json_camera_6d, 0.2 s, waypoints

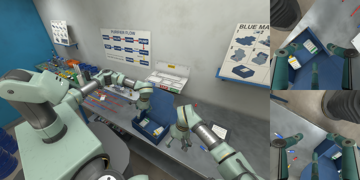R 224 286 670, 1 77 64, -83 -35 44, 74, tips 0 -46 147, 39 22 147, -39 22 147. L 45 159 872, -8 70 71, -61 -60 52, 73, tips 0 45 146, 39 -22 147, -38 -22 146. Base. Camera 784, -8 -80 -59
{"right": {"position": [0.224, 0.286, 0.670], "rotation": [-0.562, 0.538, -0.628, -0.827, -0.353, 0.438], "gripper": 0.074, "thumb": [0.000, -0.046, 0.147], "index": [0.039, 0.022, 0.147], "middle": [-0.039, 0.022, 0.147]}, "left": {"position": [0.045, 0.159, 0.872], "rotation": [-0.788, 0.395, -0.473, -0.611, -0.596, 0.520], "gripper": 0.073, "thumb": [0.000, 0.045, 0.146], "index": [0.039, -0.022, 0.147], "middle": [-0.038, -0.022, 0.146]}, "base": [0.000, 0.000, 0.000]}

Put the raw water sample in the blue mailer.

{"right": {"position": [0.223, 0.285, 0.671], "rotation": [-0.562, 0.538, -0.628, -0.827, -0.352, 0.438], "gripper": 0.074, "thumb": [0.000, -0.045, 0.147], "index": [0.038, 0.022, 0.146], "middle": [-0.039, 0.023, 0.147]}, "left": {"position": [-0.027, 0.125, 0.901], "rotation": [-0.929, 0.234, -0.287, -0.370, -0.622, 0.690], "gripper": 0.074, "thumb": [0.000, 0.046, 0.147], "index": [0.039, -0.022, 0.147], "middle": [-0.038, -0.022, 0.146]}, "base": [0.000, 0.000, 0.000]}
